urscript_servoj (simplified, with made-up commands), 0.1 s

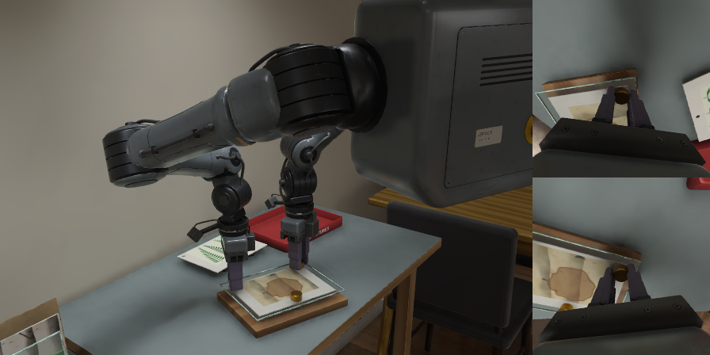R joints 88 -2 -130 79 -51 5 -36, 453 1 57, 0 0 -100, 49 -87 0, 25. L joints 64 34 -91 91 -73 -21 36, 445 176 55, 0 0 -100, 95 -30 0, 25. Torso joints 642. Base. Camera -587 641 682, 84 -45 -32, -47 -88 -1
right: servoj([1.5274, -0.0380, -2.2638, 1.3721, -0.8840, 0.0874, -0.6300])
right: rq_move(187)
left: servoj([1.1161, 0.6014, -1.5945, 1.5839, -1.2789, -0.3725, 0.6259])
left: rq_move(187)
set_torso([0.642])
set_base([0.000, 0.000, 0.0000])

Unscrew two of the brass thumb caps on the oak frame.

right: servoj([1.5268, -0.0354, -2.2662, 1.3729, -0.8747, 0.0831, -1.1110])
right: rq_move(255)
left: servoj([1.1192, 0.6085, -1.5984, 1.5860, -1.2744, -0.3705, 1.1011])
left: rq_move(254)
set_torso([0.643])
set_base([0.000, 0.000, 0.0002])
